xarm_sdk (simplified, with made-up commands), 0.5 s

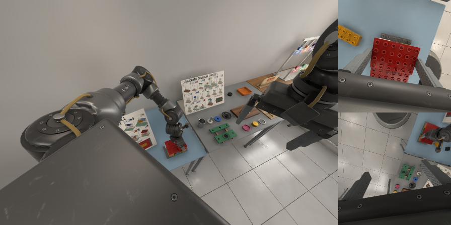R 383 -50 550, 0 0 -100, 0 100 0, 110. L 420 204 93, 21 -11 -97, -49 -87 0, 95. Base. Camera 110 48 806, 50 40 -77, 62 -78 0
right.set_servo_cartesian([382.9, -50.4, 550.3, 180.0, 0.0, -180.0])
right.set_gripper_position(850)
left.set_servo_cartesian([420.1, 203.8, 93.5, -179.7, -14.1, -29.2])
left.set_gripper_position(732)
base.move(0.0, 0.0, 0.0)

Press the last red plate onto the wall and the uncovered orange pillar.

right.set_servo_cartesian([383.0, -50.2, 550.3, 180.0, 0.0, -180.0])
left.set_servo_cartesian([418.8, 204.1, 80.8, -179.8, -14.1, -29.7])
left.set_gripper_position(626)
base.move(0.1, 0.2, 0.0)
